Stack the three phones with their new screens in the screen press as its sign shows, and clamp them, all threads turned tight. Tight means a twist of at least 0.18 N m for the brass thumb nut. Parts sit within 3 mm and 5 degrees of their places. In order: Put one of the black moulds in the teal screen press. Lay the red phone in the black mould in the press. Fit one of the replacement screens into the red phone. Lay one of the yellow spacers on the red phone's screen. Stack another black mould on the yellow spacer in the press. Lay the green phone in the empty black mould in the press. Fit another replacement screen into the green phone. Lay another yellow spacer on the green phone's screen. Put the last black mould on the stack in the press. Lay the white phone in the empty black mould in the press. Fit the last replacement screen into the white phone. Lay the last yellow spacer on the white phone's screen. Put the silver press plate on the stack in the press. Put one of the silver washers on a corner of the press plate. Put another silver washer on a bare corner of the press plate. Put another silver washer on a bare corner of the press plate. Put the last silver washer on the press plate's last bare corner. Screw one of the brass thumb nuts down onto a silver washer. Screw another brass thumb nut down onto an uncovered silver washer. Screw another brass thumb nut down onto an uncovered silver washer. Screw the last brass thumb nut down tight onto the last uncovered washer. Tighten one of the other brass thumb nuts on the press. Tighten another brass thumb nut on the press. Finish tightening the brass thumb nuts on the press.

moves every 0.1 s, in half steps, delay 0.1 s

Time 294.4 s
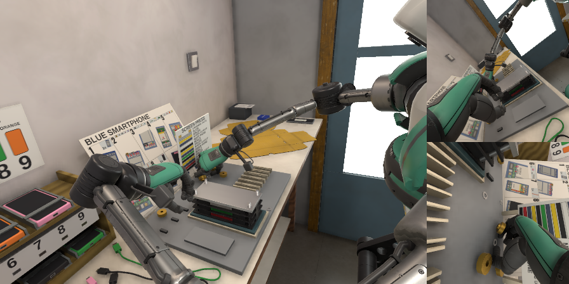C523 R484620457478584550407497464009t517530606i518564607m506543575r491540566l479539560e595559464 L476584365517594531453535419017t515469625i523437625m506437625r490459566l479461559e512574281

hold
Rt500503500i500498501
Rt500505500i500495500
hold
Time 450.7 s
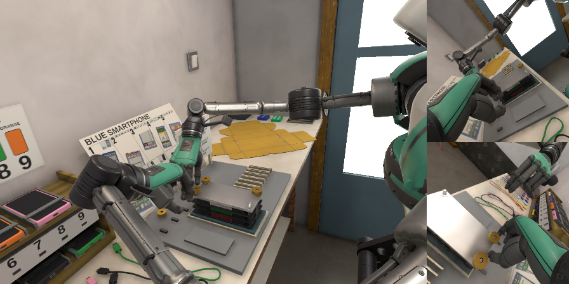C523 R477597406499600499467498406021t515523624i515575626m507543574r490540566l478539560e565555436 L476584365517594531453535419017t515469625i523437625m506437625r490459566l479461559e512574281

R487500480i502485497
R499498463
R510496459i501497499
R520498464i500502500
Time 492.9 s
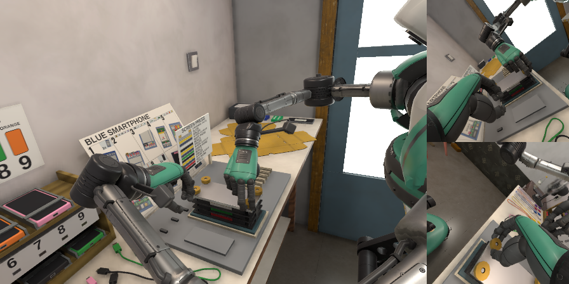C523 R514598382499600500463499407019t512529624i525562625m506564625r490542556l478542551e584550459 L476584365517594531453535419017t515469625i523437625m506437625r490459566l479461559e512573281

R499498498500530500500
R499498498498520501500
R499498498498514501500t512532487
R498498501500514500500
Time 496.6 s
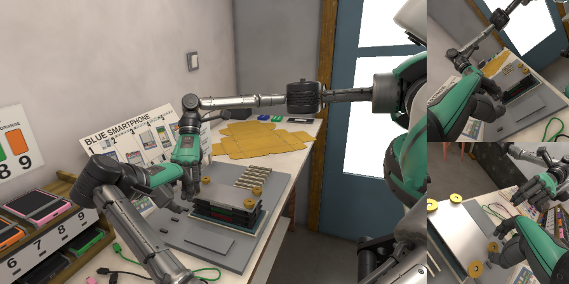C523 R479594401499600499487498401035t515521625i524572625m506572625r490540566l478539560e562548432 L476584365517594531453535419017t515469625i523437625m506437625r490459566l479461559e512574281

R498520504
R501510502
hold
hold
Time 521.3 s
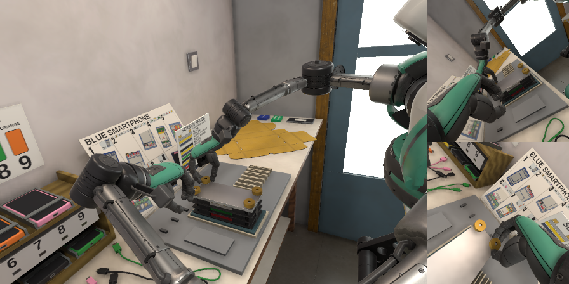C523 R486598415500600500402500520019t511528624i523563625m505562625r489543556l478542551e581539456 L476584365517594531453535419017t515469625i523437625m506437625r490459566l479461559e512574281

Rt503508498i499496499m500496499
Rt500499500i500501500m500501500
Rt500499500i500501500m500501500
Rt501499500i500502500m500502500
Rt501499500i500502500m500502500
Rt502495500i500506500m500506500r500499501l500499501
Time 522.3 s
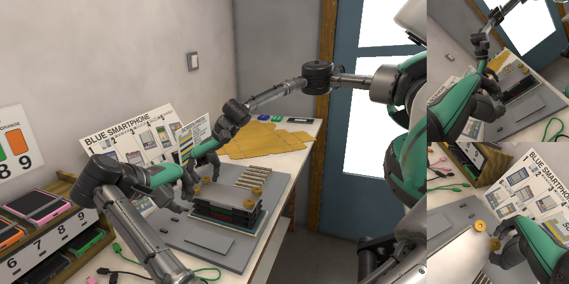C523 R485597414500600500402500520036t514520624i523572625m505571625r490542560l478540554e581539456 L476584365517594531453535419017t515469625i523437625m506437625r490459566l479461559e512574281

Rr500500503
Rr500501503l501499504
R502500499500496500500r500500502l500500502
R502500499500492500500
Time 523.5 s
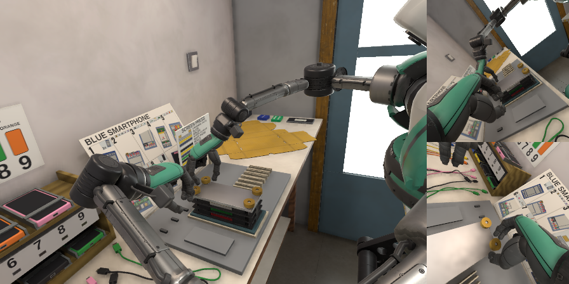C523 R486598414500600500401500483035t515521624i523571625m506572625r490541566l479539559e584541459 L476584365517594531453535419017t515469625i523437625m506437625r490459566l479461559e512574281

R500498500500458500500
R501498502500460500500
R502500499500460500500
R500500500498458501500
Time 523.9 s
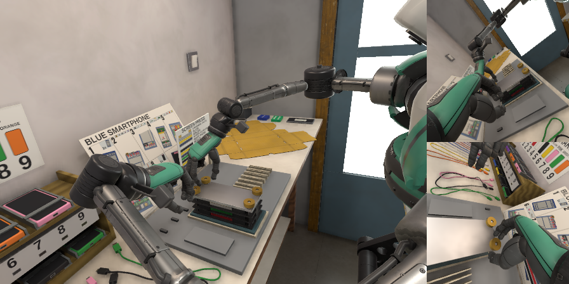C523 R486597414499600500410500456035t515521624i523571625m506572625r490541566l479539559e584543459 L476584365517594531453535419017t515469625i523437625m506437625r490459566l479461559e512573281

R500500500500458500500
R500500500500458500500
R502500499500458500500
R502500499500460500500
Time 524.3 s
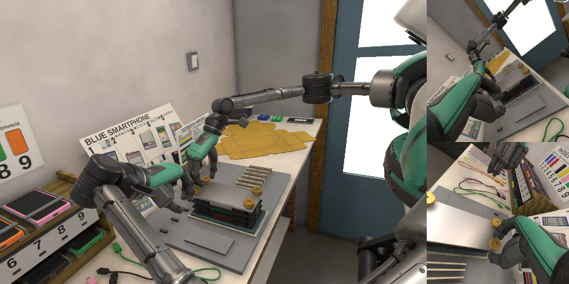C523 R485597414499600500427499431035t515521624i523571625m506572625r490541566l479539559e582548457 L476584365517594531453535419017t515469625i523437625m506437625r490459566l479461559e512573281

R500498500501460502500
R500500500500458500500
R500500500500458500500
R502498499500460500500
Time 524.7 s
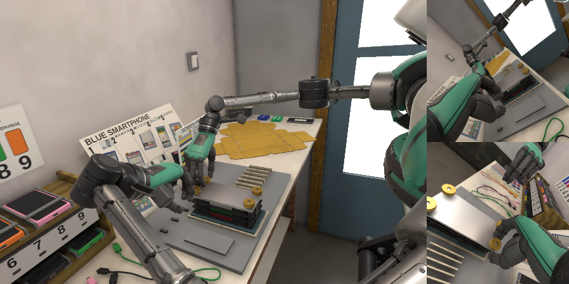C523 R485597414499600499450499413035t515521624i523571625m506572625r490541566l479539559e578551453 L476584365517594531453535419017t515469625i523437625m506437625r490459566l479461559e512573281

R502498499500460500500
R502500499500458500500e466492464
R499500498500458500500
R498500501500460500500
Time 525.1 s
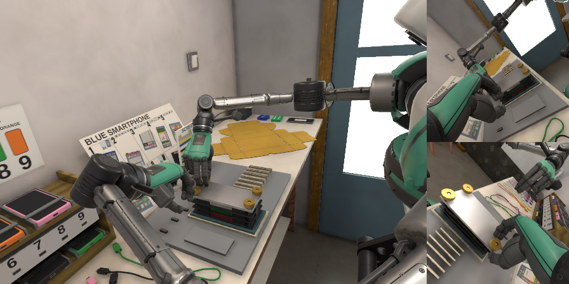C523 R486597414498600498477498403035t515521624i523571625m506571625r490541566l479539559e572551447 L476584365517594531453535419017t515469625i523437625m506437625r490459566l479461559e512573281

R500498500502460499500
R500498500503462501500
R502498499501470502500
R502500499500480500500
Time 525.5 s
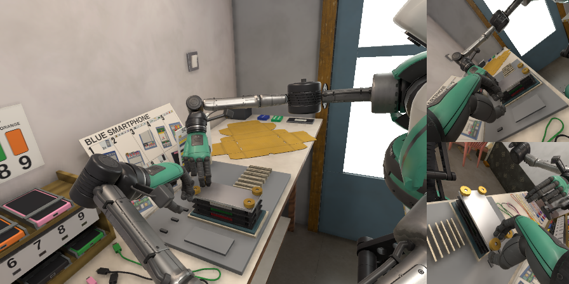C523 R485597414498600499505499400035t515521624i523571625m506572625r490541566l479539559e564549436 L476584365516594531453535419017t515469625i523437625m506437625r490459566l479461559e512574281

R500500500500488500500
R500498500500492500500
R501498502502494499500
R502498499502494499500
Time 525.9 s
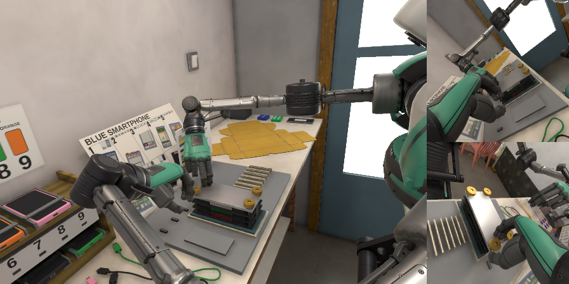C523 R485597414498600498513498401035t515521624i523571625m506572625r490541566l479539559e561548430 L476584365517594531453535419017t515469625i523437625m506437625r490459566l479461559e512574281

hold
hold
R501500502
hold
hold
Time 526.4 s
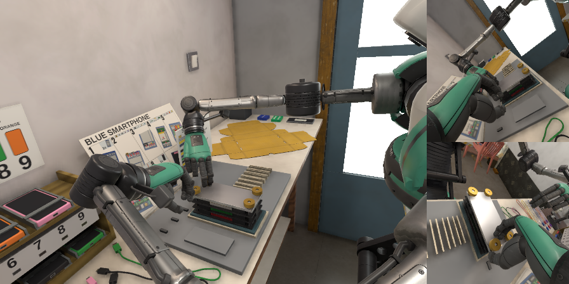C523 R486597414498600499515499401035t515521624i523571625m506572625r490541566l479539559e560548427 L476584365517594531453535419017t515469625i523437625m506437625r490459566l479461559e512574281

hold
R500500500t500505500i500496500m500495500
R500502500
Rm500495500
Rt500504500i500496500m500495500
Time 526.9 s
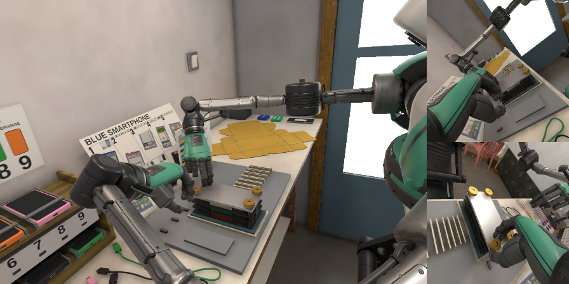C523 R485597414498600499515499401028t515525624i523568625m506568625r490541566l479539559e560548427 L476584365517594531453535419017t515469625i523437625m506437625r490459566l479461559e512574281

Rm500495500
Rt500499500i500496500m500495500
R500498500500504500500t500501500i500501500m500499499
R500500500500510500500t501513497i499496499m500494497r500500499l500500499
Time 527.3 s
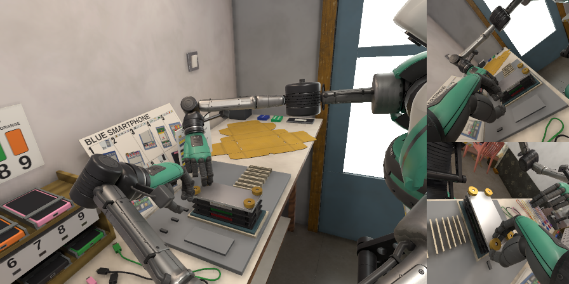C523 R485597414498600499515499401024t515525624i524565625m506564626r490541566l479539559e560548427 L476584365517594531453535419017t515469625i523437625m506437625r490459566l479461559e512574281

R501500502500520500500t502525492i499491497m499490495r500500497l500500497
R501500502500530500500t503532488i498486496m499486494
R500498500498534501500t504530489m499485494r500500497
R500498500498534501500i498486495m499484493r500500497l501501498e532504553
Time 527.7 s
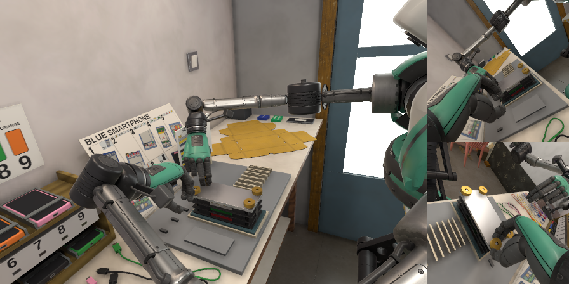C523 R486598414499600499499499400020t513529624i524564625m506564625r490541563l479539557e564550435 L476584365517594531453535419017t515469625i523437625m506437625r490459566l479461559e512574281

R500498500498528501500t507529489l501501498
R500498500500520500500t509529489r500500497l501501498
R499498498500514500500l500500498
R501498497500512500500t510529489r500501497l500500498
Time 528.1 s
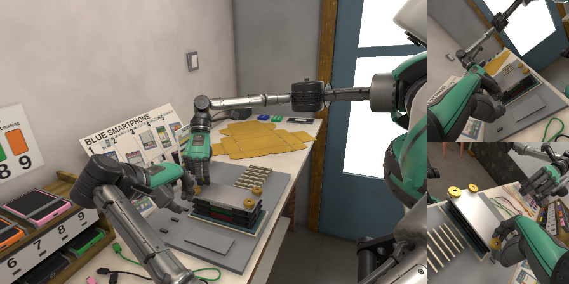C523 R485597414499600499482499402019t511529624i524563625m505563625r490541560l479540554e569550444 L476584365517594531453535419017t515469625i523437625m506437625r490459566l479461559e512574281

R502498499500512500500
R502498499500512500500t511530488m500486494r500501498l500501498
hold
hold
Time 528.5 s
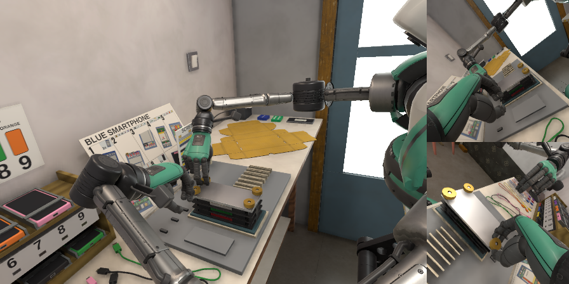C523 R485597414499600499474499403019t510529624i525563624m505563625r490541557l478541552e571551446 L476584365517594531453535419017t515469625i523437625m506437625r490459566l479461559e512574281

Rt512530488r500501499l500501499
hold
R502498499500502500500
R500498500500510500500
R500498500500520500500
R499498498500526500500
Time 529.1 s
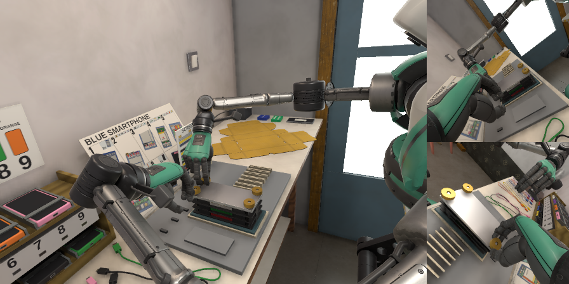C523 R486597414499600499472499404019t514529624i525563624m505563625r490542556l478542551e572551447 L476584365517594531453535419017t515469625i523437625m506437625r490459566l479461559e512574281

R499498498500528500500
R499498498500528500500
R499498498500528500500
R499498498500528500500t510530488i497487495r499501499
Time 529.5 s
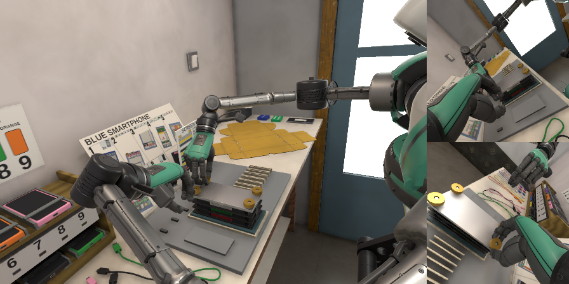C523 R486597414499600499455499411019t514529624i525563624m505563625r490542556l478542551e576551451 L476584365517594531453535419017t515469625i523437625m506437625r490459566l479461559e512574281

R499498498500526500500e518488517
R500498500500518500500
hold
hold
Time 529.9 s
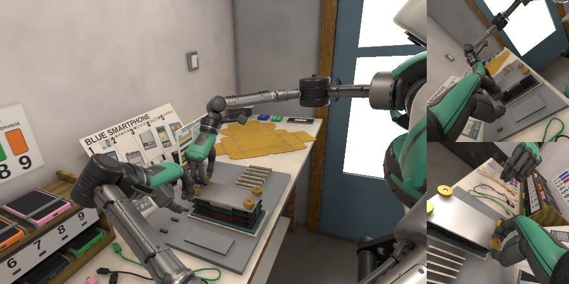C523 R486597414499600499442499419019t513529624i524563624m505564625r490543556l478542551e579549454 L476584365517594531453535419017t515469625i523437625m506437625r490459566l479461559e512574281

R499498498501510502500
R499498498500516500500t512530488
R500498500498512501500
hold
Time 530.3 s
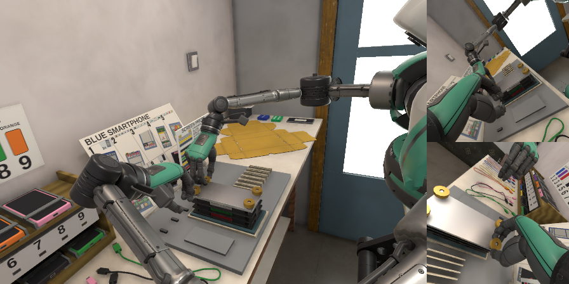C523 R486597414499600500437499422019t513529624i524563624m505564625r490543556l478542551e580549455 L476584365517594531453535419017t515469625i523437625m506437625r490459566l479461559e512574281

hold
Rt509524492i497490497m500488495
Rt503508498i499497499m500496498
Rt500499500i500501500m500501500
Rt500499500i500501500m500501500
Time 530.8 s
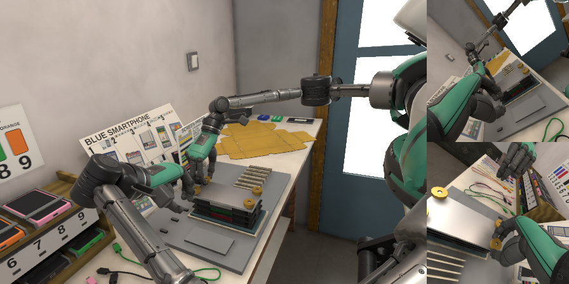C523 R486597414498600499436498423021t513528624i524563624m505564625r490543556l478542551e580549456 L476584365517594531453535419017t515469625i523437625m506437625r490459566l479461559e512574281

Rt501499500i500502500m500502500
R500500500t501499500i500502500m500502500
Rt501495500i500506500m500506500r500499501l500499501
Rt502494500i500508501r500499502l500500503
Rt501496500i499506501r500498506l500499504
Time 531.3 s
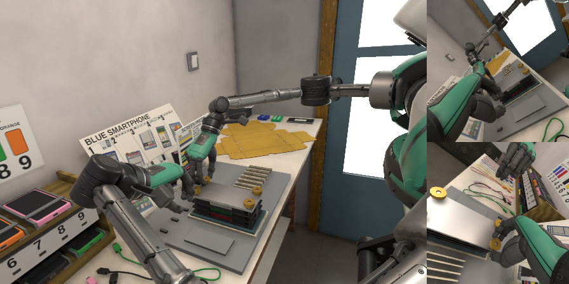C523 R486597414498600499436498424028t513525624i525567625m505568626r490543556l478542551e580549456 L476584365517594531453535419017t515469625i523437625m506437625r490459566l479461559e512574281

Rt501499500i499502501m501502500r500499504l501498506
Rr501498504
Ri500499500r501498504l501499502
R500496500l500500502
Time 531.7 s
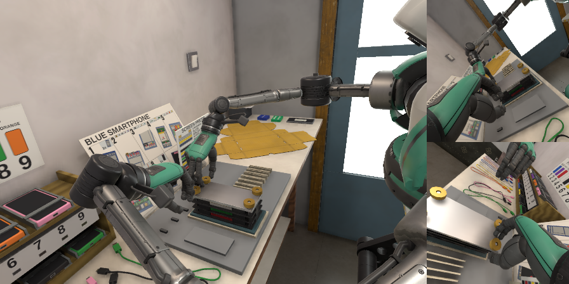C523 R486597414498600499436498424036t515521624i524572626m506572626r490541561l478540557e580549456 L476584365517594531453535419017t515469625i523437625m506437625r490459566l479461559e512574281

R503480498500498500500r500500502l500500502
R509462495500494500500r499501502
R523466488500482500500
R535484481500470500500
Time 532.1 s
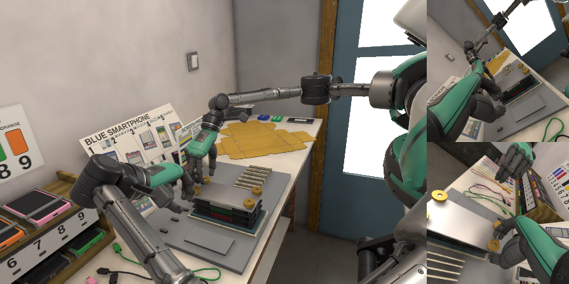C523 R486594414498600499437498422036t515521624i524572626m506572626r490540565l478540559e580548456 L476584365517594531453535419017t515469625i523437625m506437625r490459566l479461559e512574281

R545498477500464500500
R545498475500464500500e509500506
R547498474500464500500
R547496474500462500500
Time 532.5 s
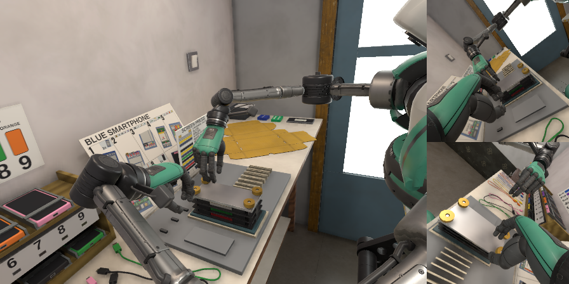C523 R494592409498600499456498410036t515521624i524572626m506572626r490540566l478540559e582548458 L476584365517594531453535419017t515469625i523437625m506437625r490459566l479461559e512574281

R547498474499462498500
R545498475501464497500
R545498475502464499500
R545498475500464500500
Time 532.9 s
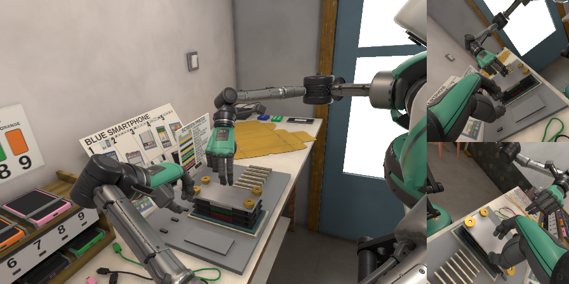C523 R504591404498600499481499402036t515521624i524572626m506572626r490540566l478540559e583549458 L476584365517594531453535419017t515469625i523437625m506437625r490459566l479461559e512574281

R547498474499464498500
R547498474499462498500e496496498
R547496474500462500500
R544500476500464500500
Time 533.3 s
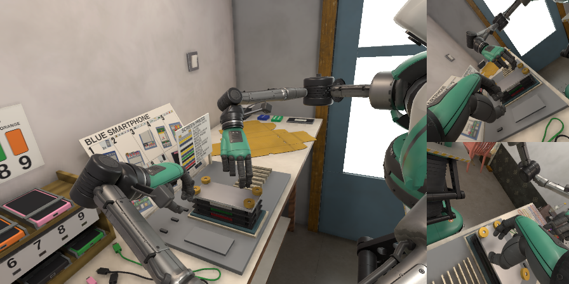C523 R513591399499600499508499400036t515521624i524572626m506572626r490540566l478540559e583550458 L476584365517594531453535419017t515469625i523437625m506437625r490459566l479461559e512574281

R534512479500472500500
R522524486499482498500
R512530493
R503528498500498500500
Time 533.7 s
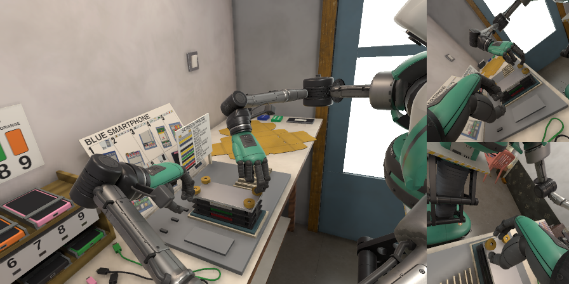C523 R521593394499600498528499404036t515521624i524572626m506572626r490540566l478540559e583551458 L476584365517594531453535419017t515469625i523437625m506437625r490459566l479461559e512574281

R500518500
hold
hold
hold
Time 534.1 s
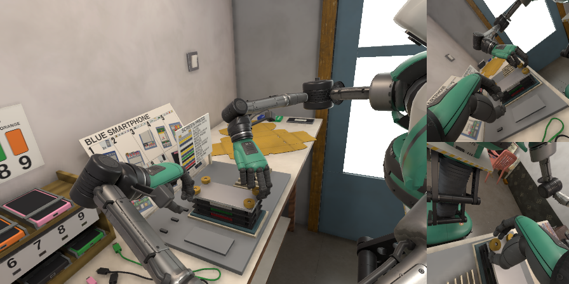C523 R521597394499600498529499404036t515521624i524572626m506572626r490540566l478540559e583553457 L476584365517594531453535419017t515469625i523437625m506437625r490459566l479461559e512574281

Rt500505500i500494500m500494500
R501500502
Rt500505500i500494500m500494500
Rt500504500i500494500m500494500
Rt500504500i500494500m500494500
